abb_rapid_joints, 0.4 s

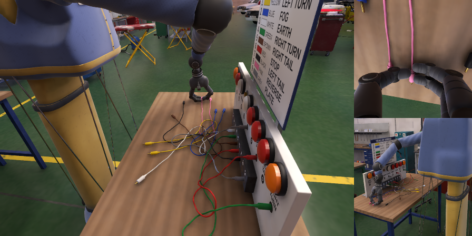R joints 77 0 -113 97 -56 -23 1, 579 267 7, 12 22 -97, -99 0 -12, 3, tips 0 -16 159, 15 8 159, -15 12 161. Torso joints 895. Base. Camera 624 -799 538, -16 83 -53, 99 16 -6
MoveAbsJ [77.4,0.2,-112.9,96.7,-55.7,-23.2,1.2], vmax, fine, tool0;
g_MoveTo 3.1;
Set_thumb [0.0,-15.7,159.0];
Set_index [15.2,7.7,158.6];
Set_middle [-15.2,12.1,161.3];
Set_torso [894.8];
Set_base [0.0,0.0,0.0];

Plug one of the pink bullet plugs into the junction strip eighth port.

MoveAbsJ [78.5,0.4,-111.8,98.1,-57.2,-22.8,2.6], vmax, fine, tool0;
g_MoveTo 0.1;
Set_thumb [0.0,-7.5,155.0];
Set_index [15.2,5.2,157.6];
Set_middle [-15.2,3.2,157.5];
